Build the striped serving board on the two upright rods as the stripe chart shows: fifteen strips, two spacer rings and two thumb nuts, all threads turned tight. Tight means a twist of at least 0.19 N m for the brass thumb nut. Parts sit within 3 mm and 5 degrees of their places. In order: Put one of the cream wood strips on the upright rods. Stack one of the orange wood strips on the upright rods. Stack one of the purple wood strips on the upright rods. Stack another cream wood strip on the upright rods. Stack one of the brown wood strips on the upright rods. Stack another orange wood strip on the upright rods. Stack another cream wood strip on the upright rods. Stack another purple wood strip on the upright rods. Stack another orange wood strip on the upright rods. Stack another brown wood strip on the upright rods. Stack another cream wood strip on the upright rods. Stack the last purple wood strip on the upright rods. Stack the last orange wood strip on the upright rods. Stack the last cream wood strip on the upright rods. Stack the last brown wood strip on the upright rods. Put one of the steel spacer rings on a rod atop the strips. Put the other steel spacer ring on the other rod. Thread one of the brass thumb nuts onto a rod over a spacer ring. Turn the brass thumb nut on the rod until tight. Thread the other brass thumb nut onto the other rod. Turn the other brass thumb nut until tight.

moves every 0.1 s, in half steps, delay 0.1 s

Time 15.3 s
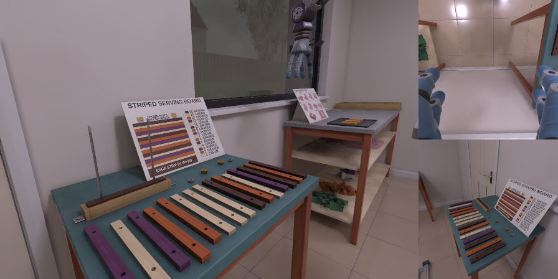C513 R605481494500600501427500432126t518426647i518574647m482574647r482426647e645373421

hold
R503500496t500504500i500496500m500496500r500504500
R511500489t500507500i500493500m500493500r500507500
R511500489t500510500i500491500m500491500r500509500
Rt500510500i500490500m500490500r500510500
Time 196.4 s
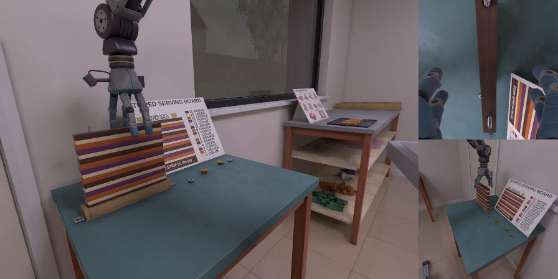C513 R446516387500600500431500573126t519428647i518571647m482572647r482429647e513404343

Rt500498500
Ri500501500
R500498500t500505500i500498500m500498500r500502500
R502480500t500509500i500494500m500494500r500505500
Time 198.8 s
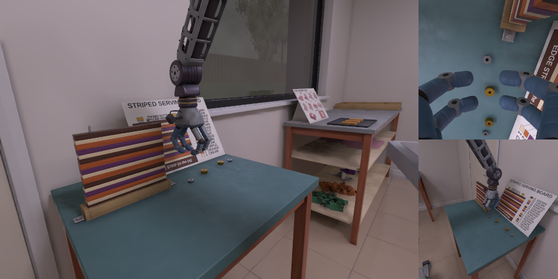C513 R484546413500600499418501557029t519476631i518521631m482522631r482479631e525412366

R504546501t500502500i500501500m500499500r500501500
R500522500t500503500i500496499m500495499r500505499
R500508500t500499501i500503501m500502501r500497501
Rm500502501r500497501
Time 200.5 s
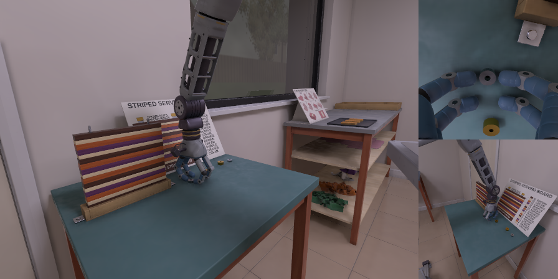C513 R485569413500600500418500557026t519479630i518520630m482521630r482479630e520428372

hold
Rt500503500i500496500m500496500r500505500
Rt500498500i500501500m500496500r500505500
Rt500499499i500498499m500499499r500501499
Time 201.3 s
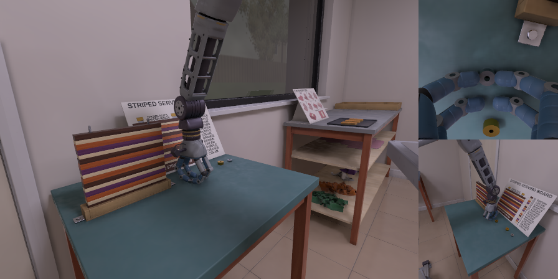C513 R485569413500600500418500557016t519483630i518515629m482512628r482489629e520429372

Ri500494499
Rm500498500r500502500
hold
hold
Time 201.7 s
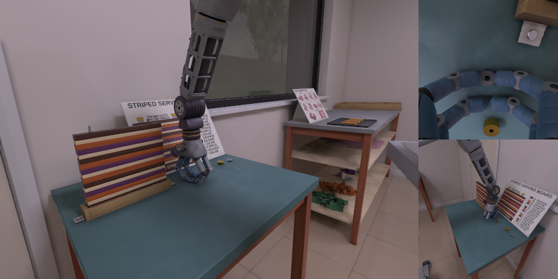C513 R485569413500600500418500557015t519484630i518515630m482508628r482492628e520429372

hold
R500482498
R500458498500498500500
R497428494
R494408489500496500500
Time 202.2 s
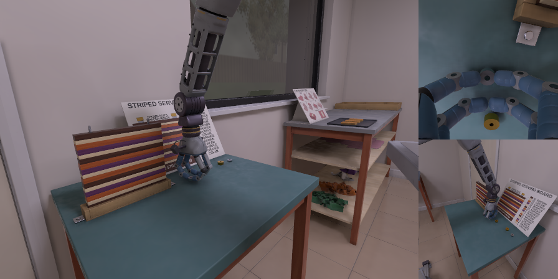C513 R485565413500600500417500556015t519484630i518515631m482508628r482492628e520425371

R492396483500492500500i500493497
R489394479500490500500
R489394477498492500500
R491394477498492500500
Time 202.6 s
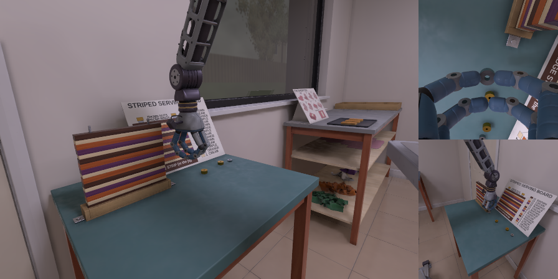C513 R483544410500600501415500552015t519484631i518515631m482508628r482492628e525410363

R489394477500490500500
R487394477500490498500
R481396478498490498500
R469400480498490500500
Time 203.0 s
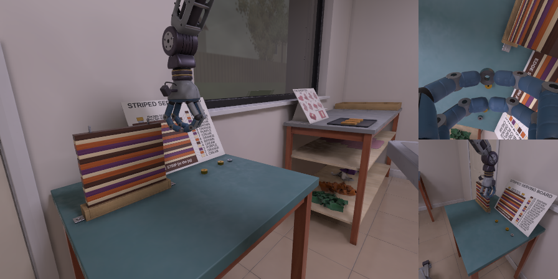C513 R481521404500600501411500546015t519484631i518514631m482508628r482492628e530396353

R449412480500492500500
R432428487500492500500
R416458493
R413488497498496498500
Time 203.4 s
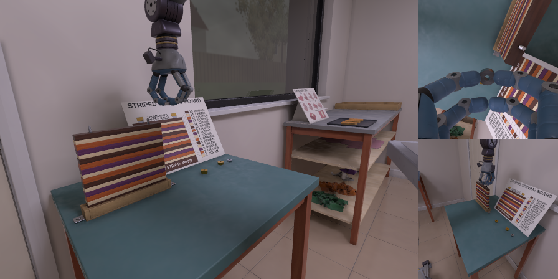C513 R471502401500600501408500540015t519484631i518514631m482508628r482492628e531390346

R436514500
R468524500
R490518501
R496510501500500502500
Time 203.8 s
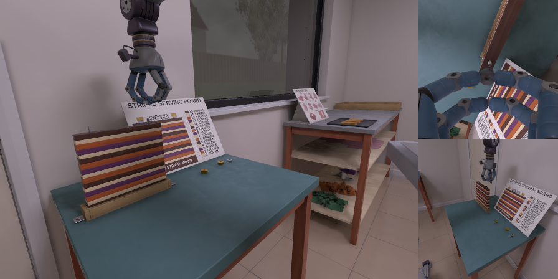C513 R458503400501600499408501539015t519484631i518514631m482508628r482492628e522398347

R500500500
hold
R500502500
R500516500
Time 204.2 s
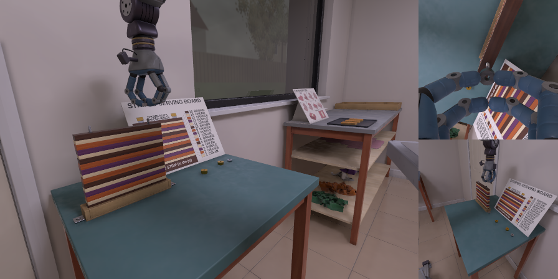C513 R457503400500600500408500538015t519484631i518514631m482508628r482492628e522398347

R500532502
R500538502
R502532502
R502518500
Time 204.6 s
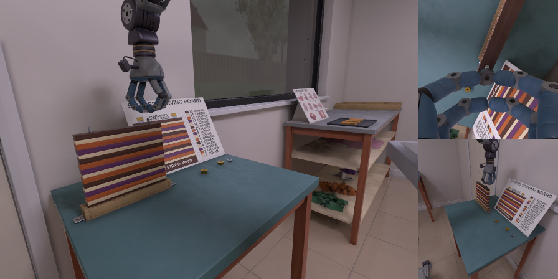C513 R457509401500600500408500538015t519484631i518514631m482508628r482492628e521400349

R500506500
hold
hold
R502502500
R502504500
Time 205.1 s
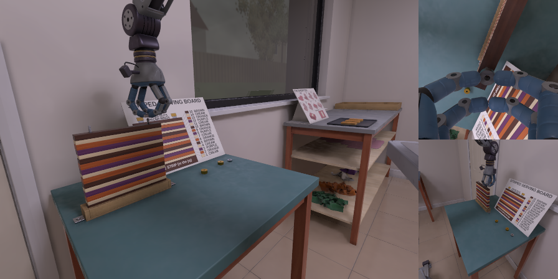C513 R457511401500600500408500538015t519484631i518514631m482508628r482492628e520401349

R500506500
R500506500
R500508500
R500510500
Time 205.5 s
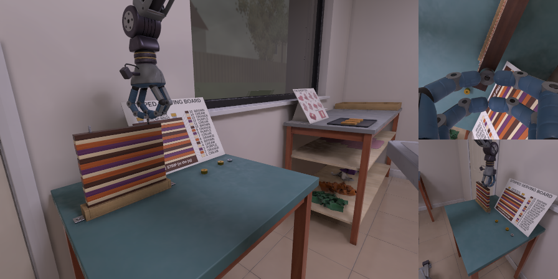C513 R458512401500600500408500538015t519484631i518514631m482508628r482492628e520401349

hold
hold
hold
R500506500500504500500
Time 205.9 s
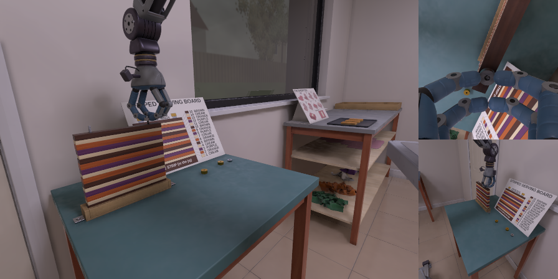C513 R458514401500600500408500538015t519484631i518514631m482508628r482492628e520402350

R500512500500506500500
R500512500
R500510500
R500508500
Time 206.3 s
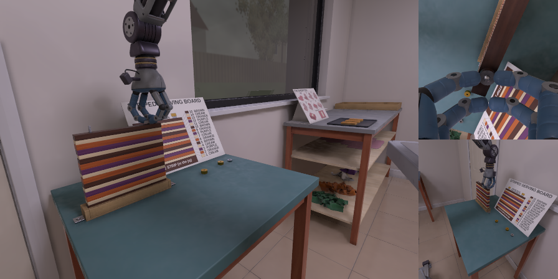C513 R458516401500600500409500541015t519484631i518514631m482508628r482492628e519403350

hold
hold
R500502500500494500500
R500502502500488500500
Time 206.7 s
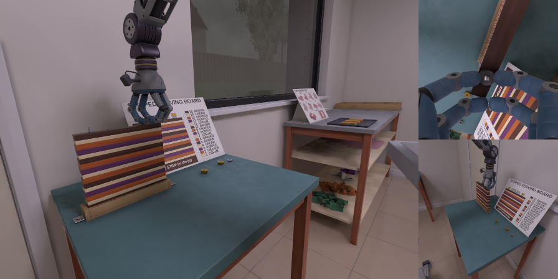C513 R458516401500600500409500540014t519484630i518515631m482508628r482492628e519403350

R500502502500490500500
hold
hold
hold
R500500500502504500500
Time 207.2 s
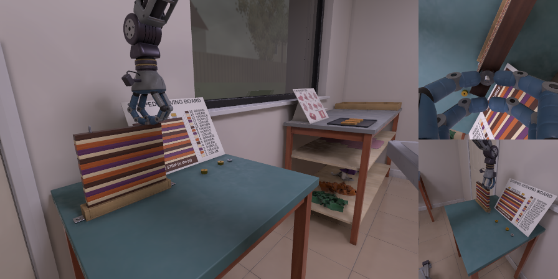C513 R458516401500600499406500535014t519484630i518514631m482508628r482492628e519403351

hold
hold
hold
R498502500500494500500
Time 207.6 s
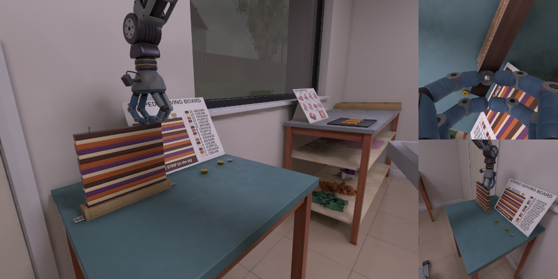C513 R458516401500600500407500537014t519484630i518514631m482508628r482492628e519403350

R496502501500488500500
R496502499500490500500
hold
hold
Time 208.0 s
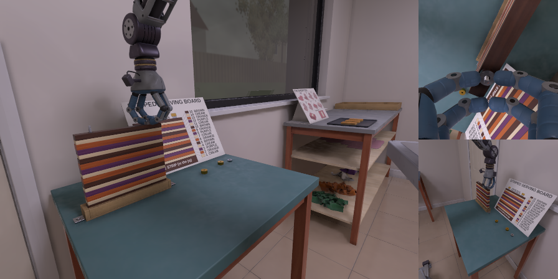C513 R457516401500600500405500531014t519484630i518514631m482508628r482492628e519403350

R500502500
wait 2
R500500500
hold
R502500500500506500500
R502500500500510500500
R502500500
hold
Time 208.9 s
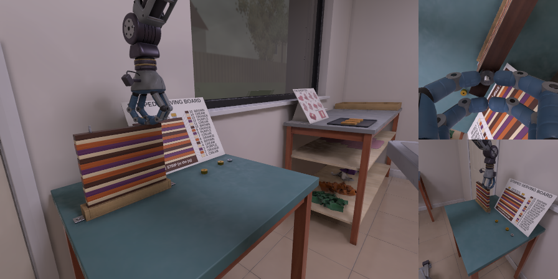C513 R457516401500600500406500535014t519484630i518514631m482508628r482492628e519403350

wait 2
Rt500502499i500496498
Rt500500499i500499500
Rt500499500i500501500m500501500r500499500
hold
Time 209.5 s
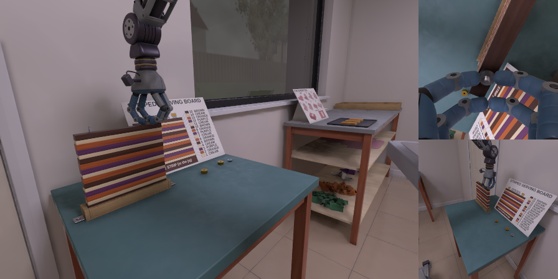C513 R457516401500600500406500535015t519483630i518515631m482508628r482492628e519403350

Rt500499500i500501500m500502500r500498500
Ri500501500m500502500r500498500
Rt500497500i500503500m500503500r500497500
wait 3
Rt500501500
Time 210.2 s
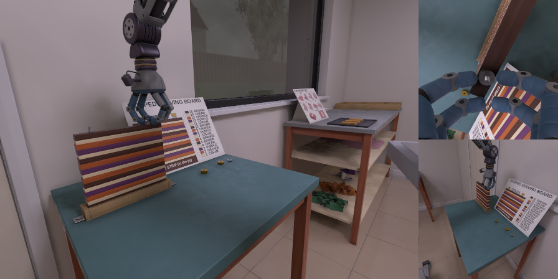C513 R457516401500600500406500535022t519481630i518519631m482512628r482488628e519403350

hold
Ri500499500
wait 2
R502478502500502500500t500497500i500502500m500505501r500495501
R509460509i500503500m500508502r500492502
R532476532500502500500t500499500
R558512555500504500500m500505502r500495501
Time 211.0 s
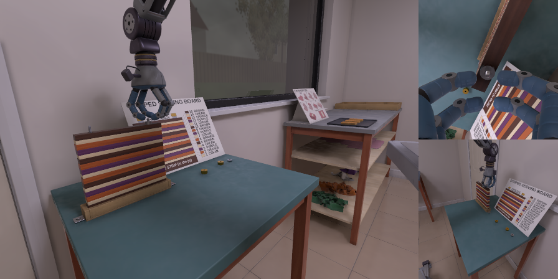C513 R458512401500600500407500536025t519478630i518519631m482516629r482484629e520401350

R573538567500506500500r500497501
R576548569500506500500
R576554569500506500500
R576554569500506500500m500501500
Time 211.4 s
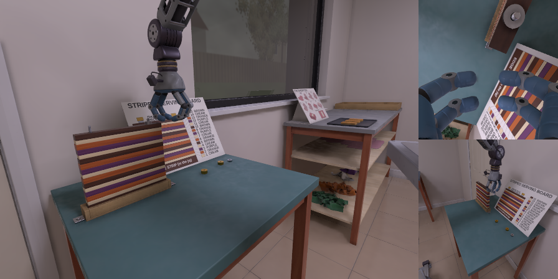C513 R474519416500600500408500540026t519479630i518521631m482520630r482479630e527404360

R576554569500506500500
R576554571
R576552571502504500500
R576554569502506500500
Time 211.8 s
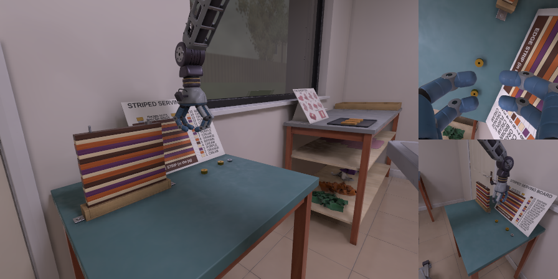C513 R490531431500600500410500543026t519479630i518521631m482521630r482479630e534411372

R576554569500506500500
R574554569500506500500
R574554569502506500500
R576552569502506500500
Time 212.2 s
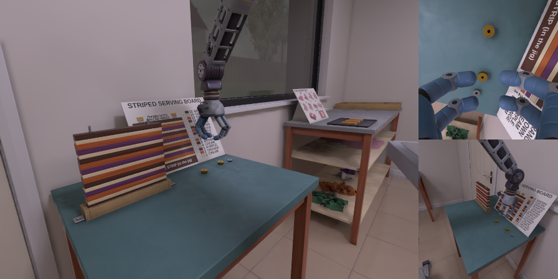C513 R504541444500600499412500547026t519479630i518521631m482521630r482479630e539419380

R573552567500506500500
R564550560500506500500
R544546541
R523540519
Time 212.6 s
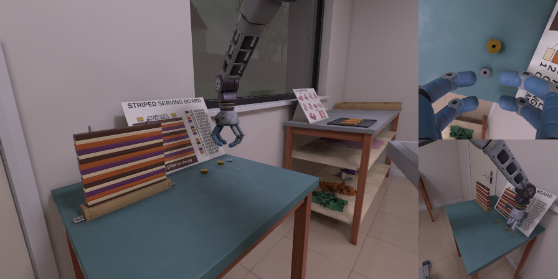C513 R520552458500600499414500551026t519479630i518521631m482521630r482479630e547431390

R507524507
hold
hold
hold
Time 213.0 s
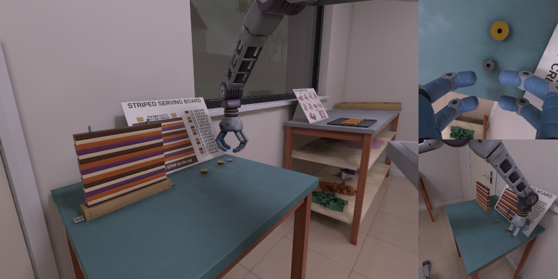C513 R523558461500600499414500551026t519479630i518521631m482521630r482479630e548436392

R498520498
R498540498
R498548498
R500540500
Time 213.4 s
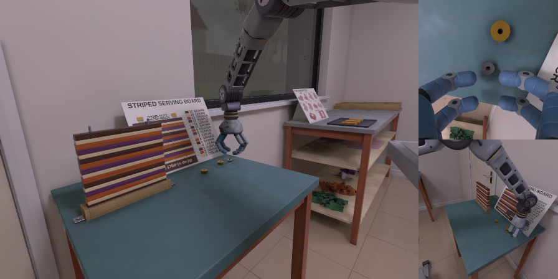C513 R522563461500600499414500551026t519479630i518521631m482521630r482479630e548440393

R500530500
R500520500
R500510500
hold
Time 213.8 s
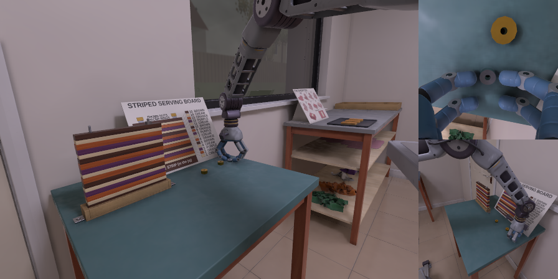C513 R522568461500600500414500551026t519479630i518521631m482521630r482479630e547444394

hold
Rt500504500i500497500m500497500r500503500
Rt500505500i500495500m500496500r500505500
Rm500496500
Rt500503500i500495500m500496500r500504500
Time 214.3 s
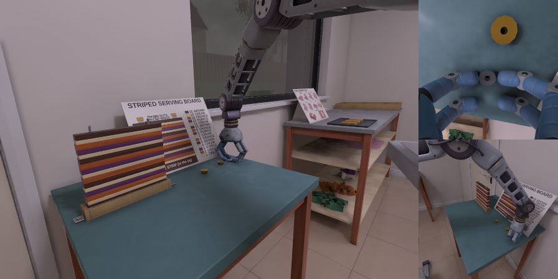C513 R522569461500600500414500551020t519482630i518518630m482519630r482481630e547444394

Ri500495500m500496500r500504500
R500504500t500498500i500501500m500496500r500504500
Rt500499499i500498499m500499499r500501499
Rt500502499i500495498m500497499r500502499
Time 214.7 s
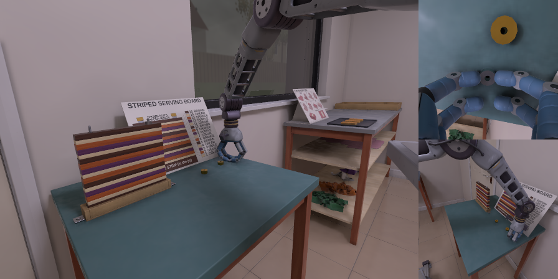C513 R522569461500600500414500551016t519484630i518515630m482514630r482486630e547444394

R502502498t500504498m500497498r500503498
Rt500505499i500494498m500496498r500504498
R500502500i500494498m500497499r500504499
hold
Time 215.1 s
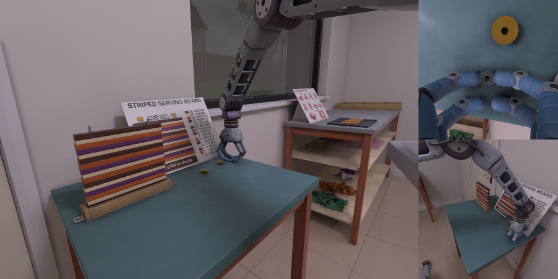C513 R522569461500600500414500551014t519484630i518514630m482510628r482490628e547444394

Ri500493498
hold
hold
R498480498
R495456495
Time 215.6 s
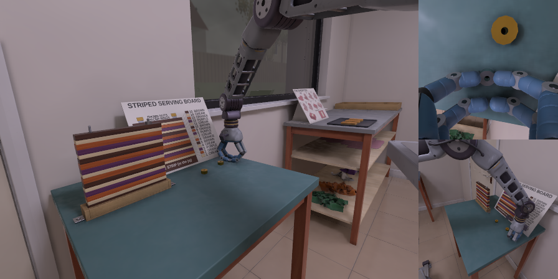C513 R522569461500600500414500551014t519484630i518514630m482509628r482492628e547444394

R477434481
R459428463
R443426447500498498500
R436432440500496498500
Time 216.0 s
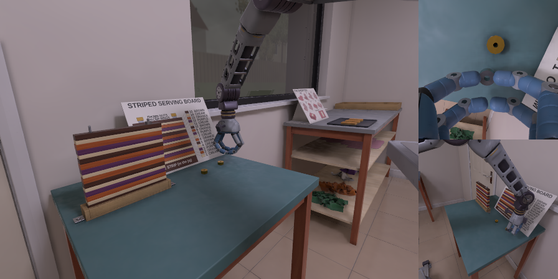C513 R518557456500600500414500551014t519484630i518514631m482509628r482492628e545433390

R431436436
R431436436500498500500
R431436436
R431436436498498500500
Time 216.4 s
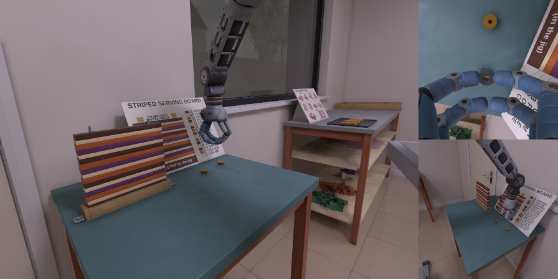C513 R502541441500600501413500549014t519484630i518514631m482509628r482492628e536416377

R431436438498496500500
R431436436
R431436436500498500500
R433436436498498500500
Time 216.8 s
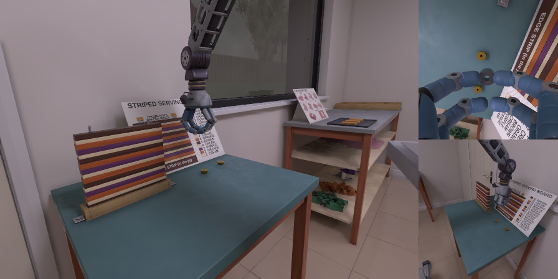C513 R489529430500600500412500547014t519484630i518514631m482509628r482492628e532409369

R431436438498496500500
R431436436
R429438435500498500500
R429442435500498500500
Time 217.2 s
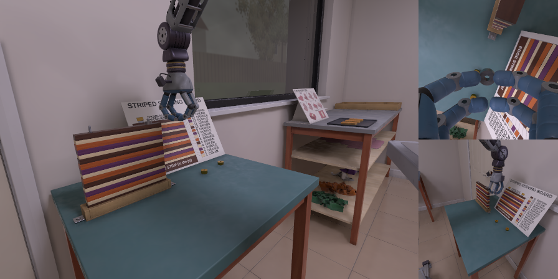C513 R474515416500600500411500546014t519484630i518514631m482509628r482492628e528401358

R427448433498496500500
R424456429498496500500
R422464428500496500500
R420474426500496500500
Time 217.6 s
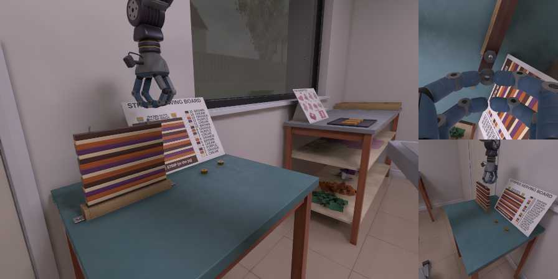C513 R459504401500600500410500544014t519484630i518514631m482509628r482492628e523398348

R417484424500496500500
R417492424498496500500
R422496426498494502500
R429504435
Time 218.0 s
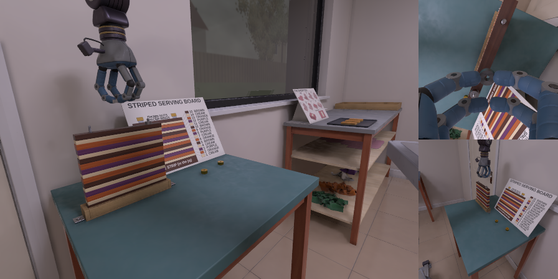C513 R441500385501600500409501541014t519484630i518514631m482509628r482492628e514400340

R452514454500498500500
R475526477500498500500
R491518491
hold
